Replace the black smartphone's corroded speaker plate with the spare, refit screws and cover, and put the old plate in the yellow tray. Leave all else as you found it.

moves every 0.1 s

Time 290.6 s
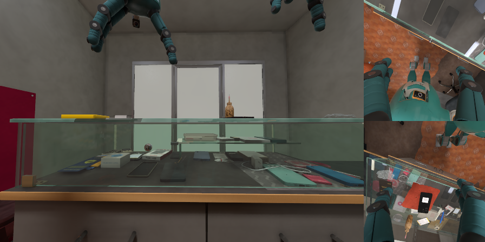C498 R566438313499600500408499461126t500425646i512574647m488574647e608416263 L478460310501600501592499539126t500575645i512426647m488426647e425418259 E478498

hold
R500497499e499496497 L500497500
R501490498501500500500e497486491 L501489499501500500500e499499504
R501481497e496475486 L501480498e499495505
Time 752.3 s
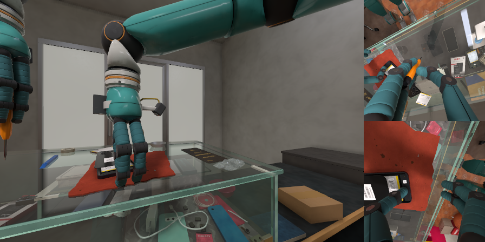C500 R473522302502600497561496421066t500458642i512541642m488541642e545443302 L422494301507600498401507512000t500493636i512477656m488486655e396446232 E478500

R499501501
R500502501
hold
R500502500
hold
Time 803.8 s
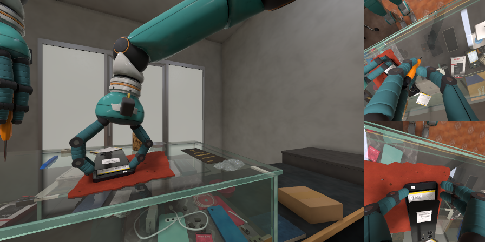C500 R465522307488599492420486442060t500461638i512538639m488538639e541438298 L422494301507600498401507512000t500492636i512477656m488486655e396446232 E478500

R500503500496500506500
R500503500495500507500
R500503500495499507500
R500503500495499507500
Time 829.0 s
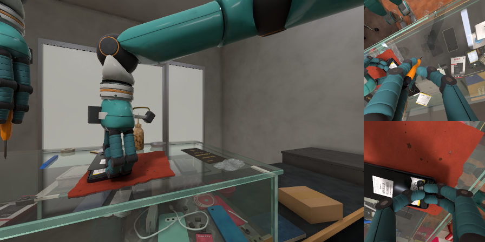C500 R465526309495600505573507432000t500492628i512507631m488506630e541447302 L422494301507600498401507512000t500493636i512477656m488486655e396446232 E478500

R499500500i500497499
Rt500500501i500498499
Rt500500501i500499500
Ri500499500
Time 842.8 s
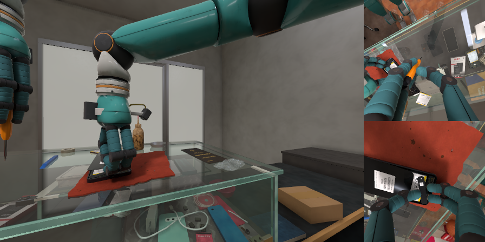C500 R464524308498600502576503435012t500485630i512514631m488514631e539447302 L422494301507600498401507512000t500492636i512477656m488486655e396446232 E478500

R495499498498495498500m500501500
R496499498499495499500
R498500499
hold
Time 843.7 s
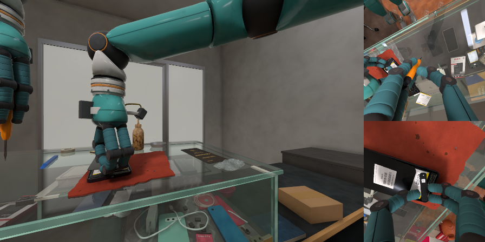C500 R462524308500600500579500439013t500484630i512514631m488514631e536449302 L422494301507600498401507512000t500493636i512477656m488486655e396446232 E478500

R501502500497500497500
R501503500498500498500
R501503500e496499498
R500503501500500499500e497499499
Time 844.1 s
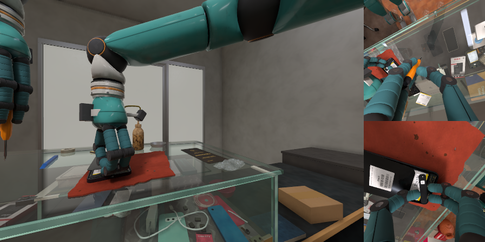C500 R463525308503600498579496439013t500484630i512514631m488514631e535450301 L422494301507600498401507512000t500493636i512477656m488486655e396446231 E478500

R500503500e498501500
R500505499e499503501
hold
hold
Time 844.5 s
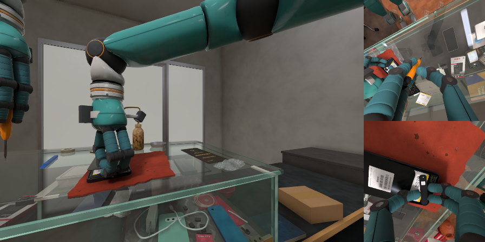C500 R463526308504600498579496439013t500484629i512514631m488514631e534450301 L422494301507600498401507512000t500492636i512477656m488486655e396446231 E478500

hold
hold
R500502500t500501500i500499499m500499499
Rt500503499i500497499m500498499
Rt500505498i500496498m500496498
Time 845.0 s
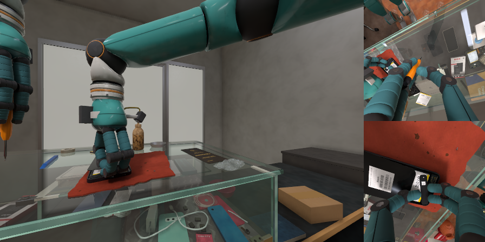C500 R463526308503600498579496439009t500486628i512513630m488513630e534450301 L422494301507600498401507512000t500493636i512477656m488486655e396446232 E478500

R501502500t500505498i500496498m500496498
Ri500496498
Rm500496499
Rt500504498
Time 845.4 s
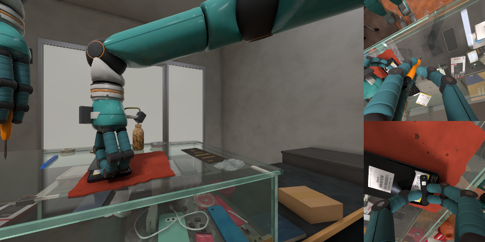C500 R463526308503600498579496439008t500487628i512512630m488512630e534450301 L422494301507600498401507512000t500493636i512477656m488486655e396446232 E478500

hold
Rt500505498
hold
hold
hold
R501502500
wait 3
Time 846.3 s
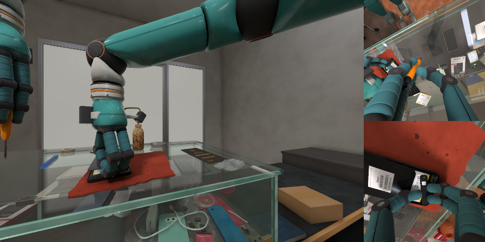C500 R463526308503600498579496439008t500487628i512512630m488512630e534450301 L422494301507600498401507512000t500493636i512477656m488486655e396446232 E478500

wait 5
R501501500
hold
R500500500
hold
R501499499
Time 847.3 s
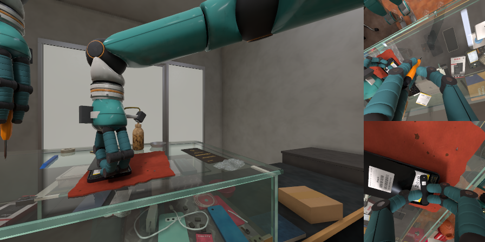C500 R463526308504600498579496439008t500487628i512512630m488512630e534450301 L422494301507600498401507512000t500492636i512477656m488486655e396446232 E478500

R501498499
R500497500
R500496500i500495498m500495497
R500497500
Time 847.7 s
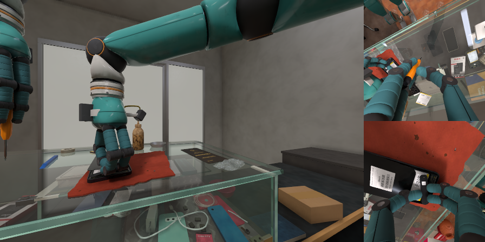C500 R463524308504600498579496439008t500487629i512512630m488512630e534449301 L422494301507600498401507512000t500492636i512477656m488486655e396446232 E478500

hold
hold
hold
hold
hold
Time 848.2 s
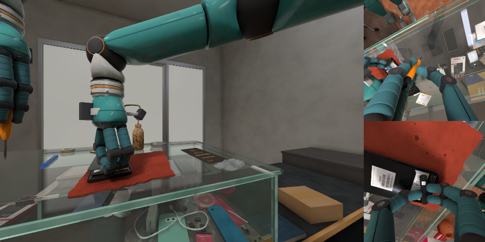C500 R463524308504600498579496439007t500487629i512512630m488512630e535449301 L422494301507600498401507512000t500493636i512477656m488486655e396446232 E478500

R501499499500504500500
R502499498500508501500
R502499499500510501500
R502499499500511500500
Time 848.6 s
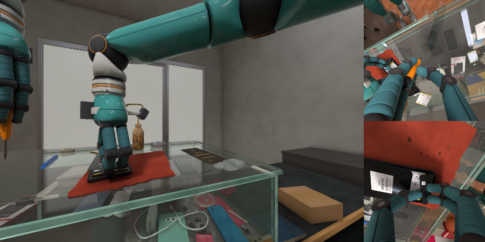C500 R464524307503600497572496430007t500487629i512512630m488512630e536449301 L422494301507600498401507512000t500492636i512477656m488486655e396446232 E478500

R502499498500510500500e502494498
R502500498501510501500
R501500498501510501500
R502501498500510500500
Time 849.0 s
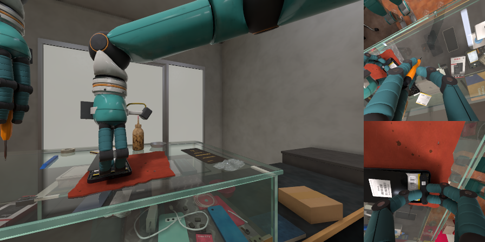C500 R464524306501600498560498420007t500487629i512512630m488512630e537447301 L422494301507600498401507512000t500492636i512477656m488486655e396446232 E478500

R502501499500508500500
R501501499500506500500t500506496i500496499m500496498
R501501500
R500501500500501500500
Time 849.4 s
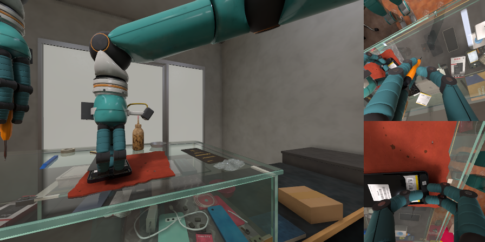C500 R465524306501600498554498416004t500489628i512513632m488508628e537446301 L422494301507600498401507512000t500493636i512477656m488486655e396446232 E478500

R500501500t500504498i500493497m500498500
R500501500
hold
Ri500491495m500499500
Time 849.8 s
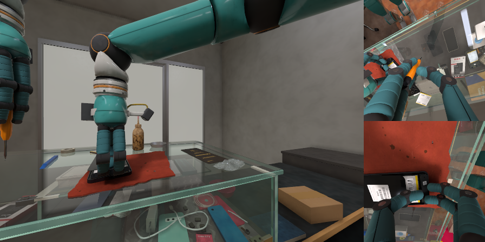C500 R465524306501600498554498416003t500490627i512513633m488507628e537446301 L422494301507600498401507512000t500493636i512477656m488486655e396446232 E478500

hold
hold
R500499500
R499498501499501499500
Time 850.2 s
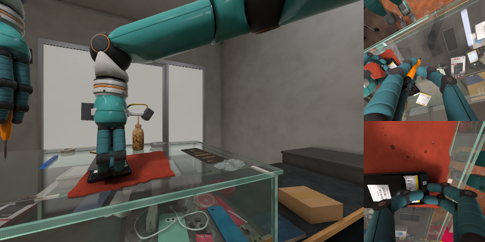C500 R465524306502600498554498416003t500490627i512513633m488506628e537446301 L422494301507600498401507512000t500492636i512477656m488486655e396446231 E478500

R498498504497502498500
R496500506496502498500
R495501507495502497500t500503500i500490494
R495501508494503497500
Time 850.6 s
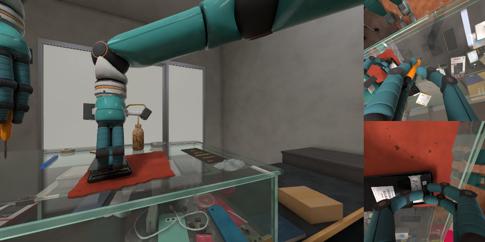C500 R463524309505599491550490414003t500489629i512513632m488506628e534449301 L422494301507600498401507512000t500492636i512477656m488486655e396446232 E478500

R496501508494503497500
R496501507495503497500t500505498m500499500
R496502505496502498500
R498502503498501499500
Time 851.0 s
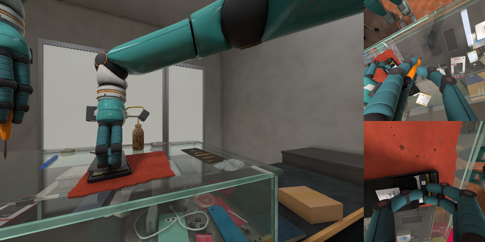C500 R462525311509598484547482413004t500488630i512512632m488506628e529454300 L422494301507600498401507512000t500493636i512477656m488486655e396446231 E478500

R500502501
R500502501
hold
hold
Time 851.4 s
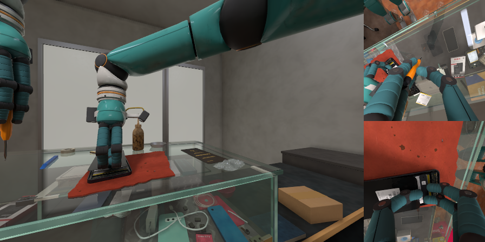C500 R462525311509598484546482413003t500488630i512512632m488506628e528455300 L422494301507600498401507512000t500493636i512477656m488486655e396446232 E478500

R500502500
hold
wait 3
R500501500
hold
